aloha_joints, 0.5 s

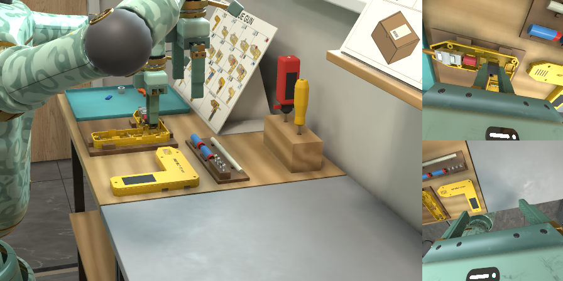R joints 146 57 -100 115 -106 128 -167, 441 -262 261, 0 1 -100, 0 -100 -1, 110. L joints 92 36 -74 116 -142 127 33, 470 129 59, -1 0 -100, -1 -100 0, 24. Torso joints 178. Base. Camera 95 -1418 616, 30 88 -36, 95 -32 2
[1.606, 0.620, -1.300, 2.026, -2.475, 2.209, 0.576, 0.22, 2.549, 0.998, -1.746, 1.999, -1.851, 2.228, -2.912, 1.00, 0.178, 0.000, 0.000, 0.000]

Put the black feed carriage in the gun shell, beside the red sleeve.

[1.586, 0.627, -1.305, 2.035, -2.495, 2.186, 0.588, 0.19, 2.549, 0.998, -1.746, 1.999, -1.852, 2.228, -2.912, 1.00, 0.178, 0.000, 0.000, 0.000]
